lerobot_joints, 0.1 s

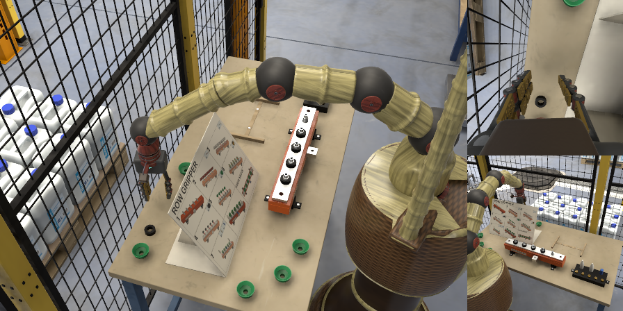R joints -32 55 19 50 -1 55 89, 698 409 901, 1 -1 -100, -84 -55 0, 55. Torso joints 303. Base. Camera -142 1054 2136, 44 -54 -72, -79 -61 -2
{"j1.pos": -31.7, "j2.pos": 55.1, "j3.pos": 19.1, "j4.pos": 50.1, "j5.pos": -0.7, "j6.pos": 55.2, "j7.pos": 88.8, "grip.pos": 42, "t1.pos": 303.2, "forward.pos": 0.0, "left.pos": 0.0, "turn_left.pos": 0.0}

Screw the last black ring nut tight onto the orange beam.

{"j1.pos": -35.3, "j2.pos": 58.1, "j3.pos": 17.7, "j4.pos": 47.2, "j5.pos": 0.0, "j6.pos": 56.2, "j7.pos": 85.2, "grip.pos": 42, "t1.pos": 303.2, "forward.pos": 0.0, "left.pos": 0.1, "turn_left.pos": 0.0}
